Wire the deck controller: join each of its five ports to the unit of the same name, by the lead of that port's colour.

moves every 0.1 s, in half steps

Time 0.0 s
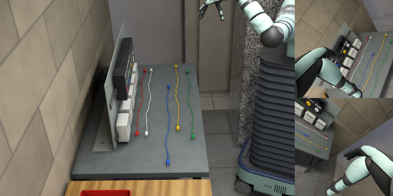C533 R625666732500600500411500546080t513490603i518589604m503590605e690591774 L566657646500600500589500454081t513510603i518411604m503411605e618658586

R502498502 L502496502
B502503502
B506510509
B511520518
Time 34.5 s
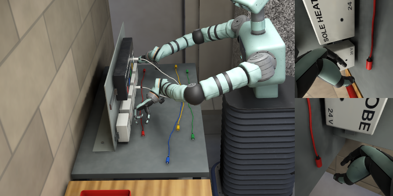C533 R479765755505561579400500506014t513520604i513558606m505536562e566726753 L478766600496562421600500495017t513482604i513440606m506464562e540712572

R502526500 L502526498500494500500t500498500i500502500
R502540502498498498500e496506488 L502540500500492500500t501493499i501507498e500520526
R502548502 L502546500500492500500t500501500i500498500
R500540502500498500500 L502540500500494502500
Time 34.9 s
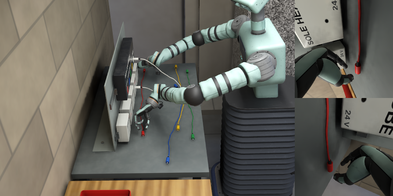C533 R479775756505562579400501506014t513520604i513558606m505536562e566728751 L478775600501562421600500501011t513477604i513444605m506464562e540716577

R502530500 L502530500t500503501
R504522497 L502524498
R504518497 L504518497
R502508500 L504510497
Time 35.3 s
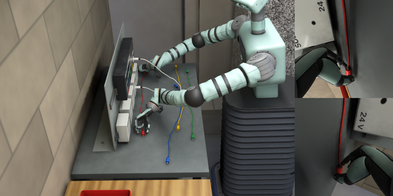C533 R479780756504561579400501505014t513520604i513558606m505536562e566730749 L478780599501562421600500502015t513480605i513442605m506464562e541720579

R502500498
L502496500
hold
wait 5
R504494497t500505500i500494500 Lt500493500i500505500
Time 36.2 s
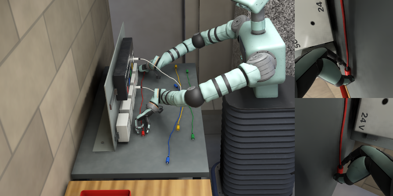C533 R479780756504562579400501505014t513520604i513558606m505536562e566731749 L478781599501562421600500502015t513480605i513442605m506464562e541720579

Rt500510500 Li500510500
R504496497i500494500
Rt500504500i500494500 Lt500495500i500505500
Ri500497500 Lt500495499i500504499
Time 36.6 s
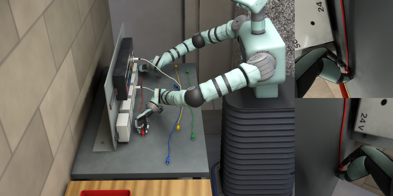C533 R479780755504562579400500505004t512527605i513552606m505536562e566731749 L478781599501562421600500502005t513474605i513449606m506464562e541720579

Rt501509497i502488496m500500499 Lt501484494i502514494m500500498
Rt503521491i504479490m500500497 Lt503475488i505524488m500500497
Rt503527487i505474486 Lt503472487i505526486
Rt504528487i505475487m500500497 Li505526486m500500497
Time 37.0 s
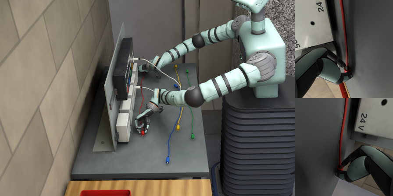C533 R479780755504562579400501505001t512529604i513550605m505537560e566731749 L478781599501562421600500502002t513471604i513451605m506464560e541720579

R504494497i505474487m500500497 L504496499m500500497
R516482496 L508484501t504473487i505526486
R528468496m500500497 L512468500m500500497
R542456494500498500500 L518454501
